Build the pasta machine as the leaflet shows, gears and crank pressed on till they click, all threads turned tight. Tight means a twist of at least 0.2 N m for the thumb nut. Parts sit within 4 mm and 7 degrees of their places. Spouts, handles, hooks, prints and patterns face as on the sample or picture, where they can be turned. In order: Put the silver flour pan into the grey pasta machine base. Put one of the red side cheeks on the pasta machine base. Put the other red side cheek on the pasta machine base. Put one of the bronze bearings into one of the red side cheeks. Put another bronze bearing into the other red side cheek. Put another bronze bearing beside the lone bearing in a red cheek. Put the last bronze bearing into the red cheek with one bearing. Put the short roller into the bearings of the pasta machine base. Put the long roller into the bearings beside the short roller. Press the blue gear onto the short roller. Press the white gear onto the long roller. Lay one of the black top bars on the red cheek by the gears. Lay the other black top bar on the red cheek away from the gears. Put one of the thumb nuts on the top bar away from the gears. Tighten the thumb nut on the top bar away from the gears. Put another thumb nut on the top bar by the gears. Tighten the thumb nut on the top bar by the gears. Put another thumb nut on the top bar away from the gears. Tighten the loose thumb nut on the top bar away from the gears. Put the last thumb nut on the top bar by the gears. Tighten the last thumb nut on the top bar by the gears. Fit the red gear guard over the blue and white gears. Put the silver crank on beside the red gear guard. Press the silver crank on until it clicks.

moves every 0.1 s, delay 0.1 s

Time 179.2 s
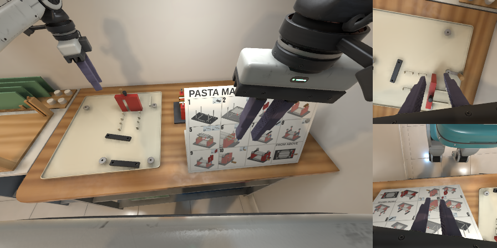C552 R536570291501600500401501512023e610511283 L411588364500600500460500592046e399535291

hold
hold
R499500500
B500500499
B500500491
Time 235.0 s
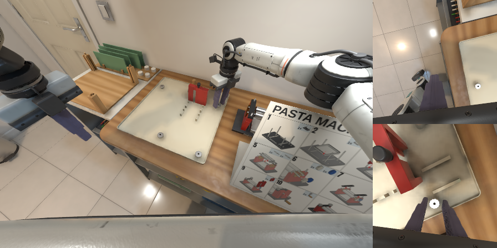C552 R543624372500600500585500553037e575543305 L427588302501600500549500587000e370536256

hold
hold
R500499500500500500463
hold
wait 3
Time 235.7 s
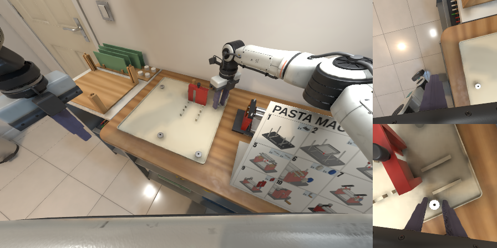C552 R543625372500600500585500553037e575544305 L427588302501600500549500587000e370536256

hold
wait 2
R500493500
R501484500
R505472498500497500500
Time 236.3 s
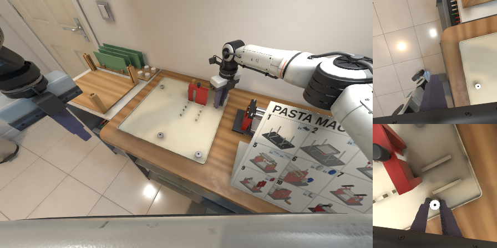C552 R543624372500600500585500553025e575543305 L427588302501600500549500587000e370536256

R511464494500494500500
R521463489500490500500
R528468485499485500500
R532472484499483500500
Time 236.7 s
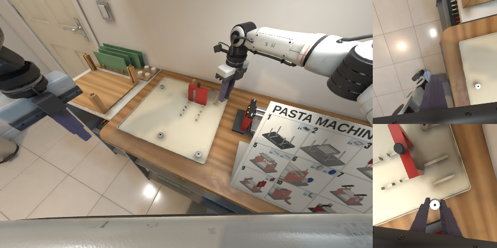C552 R548610369501600501580499561025e584535303 L427588302501600500549500587000e370536256

R532472484499483500500
R532472484500483500500
R532472484500483500500
R531473484499484500500
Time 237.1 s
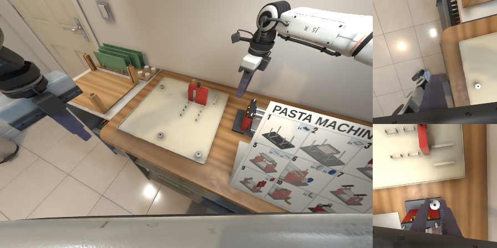C552 R562597362500600501561499579025e599529296 L427588302501600500549500587000e370536256

R528476485499485499500
R519489490499489499500
R510501495500495500500
R504505499500498500500
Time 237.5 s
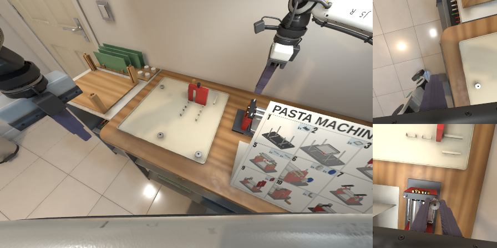C552 R574588356500600501542499591025e608526290 L427588302501600500549500587000e370536256

hold
R500500500
hold
R500501500
R500506500
